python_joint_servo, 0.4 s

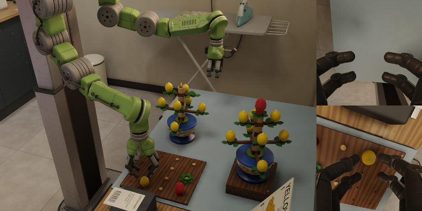R joints 20 -21 64 46 145 109 -74, 442 -332 77, 0 0 -100, -94 -33 0, 28, tips 18 -22 147, 18 22 147, -18 22 147, -18 -22 146. L joints 11 -5 68 36 138 123 -139, 532 287 171, 0 0 -100, 8 -100 0, 42, tips 18 29 131, 18 -29 131, -18 -29 131, -18 29 131. Torso joints 837. Base. Camera 887 -1132 899, -36 77 -52, 92 39 -5
right.servo_j([0.356, -0.373, 1.125, 0.809, 2.534, 1.895, -1.299])
right.gripper.move(0.028)
right.move_thumb(0.018, -0.022, 0.147)
right.move_index(0.018, 0.022, 0.147)
right.move_middle(-0.018, 0.022, 0.147)
right.move_ring(-0.018, -0.022, 0.146)
left.servo_j([0.196, -0.091, 1.190, 0.629, 2.403, 2.139, -2.423])
left.gripper.move(0.042)
left.move_thumb(0.018, 0.029, 0.131)
left.move_index(0.018, -0.029, 0.131)
left.move_middle(-0.018, -0.029, 0.131)
left.move_ring(-0.018, 0.029, 0.131)
torso.move(0.837)
base.move(0.000, 0.000, 0.000)

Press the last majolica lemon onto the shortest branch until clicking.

right.servo_j([0.355, -0.331, 1.054, 0.786, 2.567, 1.825, -1.272])
left.servo_j([0.196, -0.090, 1.189, 0.629, 2.403, 2.139, -2.423])
left.move_thumb(0.018, 0.028, 0.131)
